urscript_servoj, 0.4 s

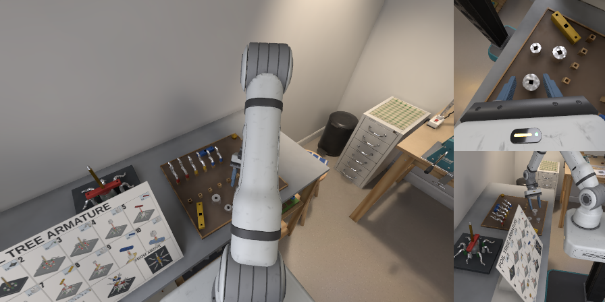R joints 41 45 111 9 56 7, 368 -225 67, -31 44 -84, 82 58 0, 57. Torso joints 529. Base. Camera -10 104 781, 57 -39 -72, -57 -82 0
servoj([0.7092, 0.7807, 1.9346, 0.1601, 0.9833, 0.1198])
rq_move(124)
set_torso([0.529])
set_base([0.000, 0.000, 0.0000])

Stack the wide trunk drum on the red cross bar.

servoj([0.7032, 0.8071, 1.9201, 0.1594, 0.9719, 0.1168])
